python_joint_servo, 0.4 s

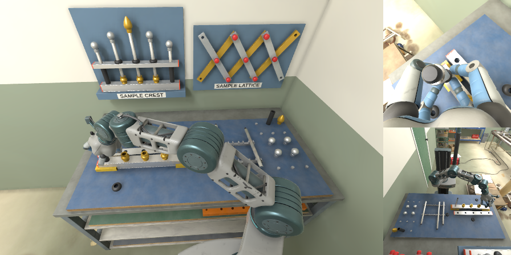R joints 30 -96 48 54 7 42 144, 504 497 121, 32 47 -82, 16 -88 -45, 25, tips 0 -24 156, 21 0 157, 0 21 155, -23 0 155. Torso joints 586. Base. Head -4 43. Camera 22 157 683, 73 -5 -68, -6 -100 0
arm.servo_j([0.531, -1.676, 0.845, 0.950, 0.129, 0.740, 2.515])
arm.gripper.move(0.025)
arm.move_thumb(0.000, -0.024, 0.156)
arm.move_index(0.021, 0.000, 0.157)
arm.move_middle(0.000, 0.021, 0.155)
arm.move_ring(-0.023, 0.000, 0.155)
torso.move(0.586)
base.move(0.000, 0.000, 0.000)
head.move(-0.064, 0.749)

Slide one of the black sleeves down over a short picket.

arm.servo_j([0.540, -1.687, 0.828, 0.959, 0.133, 0.746, 2.512])
arm.gripper.move(0.052)
arm.move_thumb(0.000, -0.035, 0.158)
arm.move_index(0.035, 0.000, 0.157)
arm.move_middle(0.000, 0.035, 0.158)
arm.move_ring(-0.035, 0.000, 0.158)
